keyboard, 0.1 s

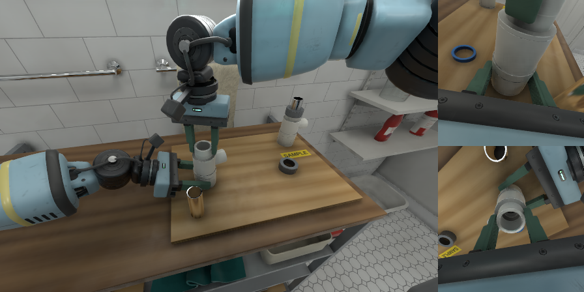R -37 237 300, 0 100 0, -99 0 15, 42. L -43 334 299, 91 35 23, 24 1 -97, 57. Base. Camera 371, 0 61 79, 100 0 0

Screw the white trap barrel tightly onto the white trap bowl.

R> e13 x10 L> x10
